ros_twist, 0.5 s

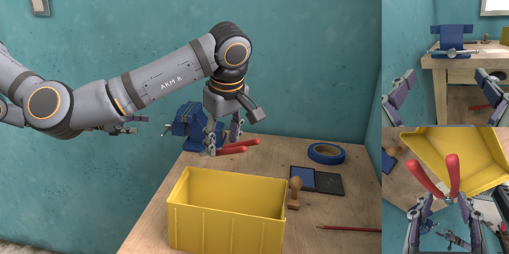R 521 -527 212, 15 24 -96, -99 -4 -16, 50. L 561 40 36, 73 -68 3, -68 -73 0, 106. Camera 129 -1083 541, 45 80 -40, 87 -49 0

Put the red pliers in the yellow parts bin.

right_twist: {linear: {x: -0.036, y: -0.026, z: -0.039}, angular: {x: -0.17, y: 0.07, z: 0.25}}
right_gripper: {position: 0.040}
left_twist: {linear: {x: 0.000, y: 0.001, z: 0.000}, angular: {x: 0.00, y: 0.00, z: 0.00}}
left_gripper: {position: 0.106}
